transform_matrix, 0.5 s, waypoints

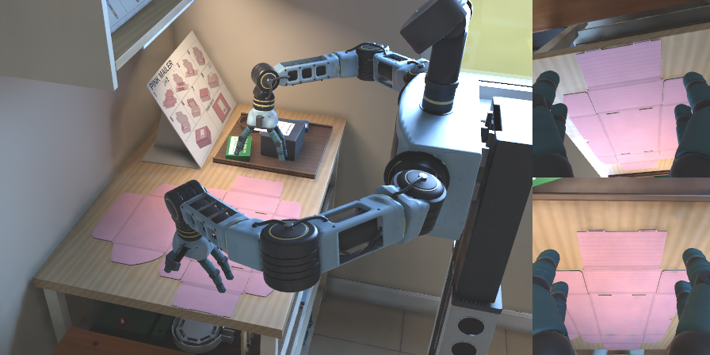R 496 -288 101, 0 17 -98, -100 -1 0, 112, tips 19 -66 131, 19 66 131, -19 66 131, -19 -66 131. L 495 239 117, 0 -16 -99, 99 -17 3, 112, tips 19 66 131, 19 -66 131, -19 -66 131, -19 66 131. Base. Camera 114 1158 1062, 20 -79 -58, -97 -25 1
right matrix: 0.008 -1.000 -0.001 0.496 -0.985 -0.008 0.173 -0.288 -0.173 0.000 -0.985 0.101; gripper: 0.112; thumb: 0.019 -0.066 0.131; index: 0.019 0.066 0.131; middle: -0.019 0.066 0.131; ring: -0.019 -0.066 0.131
left matrix: 0.172 0.985 0.002 0.495 0.973 -0.169 -0.158 0.239 -0.155 0.029 -0.987 0.117; gripper: 0.112; thumb: 0.019 0.066 0.131; index: 0.019 -0.066 0.131; middle: -0.019 -0.066 0.131; ring: -0.019 0.066 0.131
base: 0.000 0.000 0.000

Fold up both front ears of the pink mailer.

right matrix: -0.002 -1.000 -0.003 0.496 -0.984 0.002 0.176 -0.288 -0.176 0.004 -0.984 0.092
left matrix: -0.005 1.000 0.004 0.492 0.984 0.006 -0.178 0.248 -0.178 0.003 -0.984 0.093
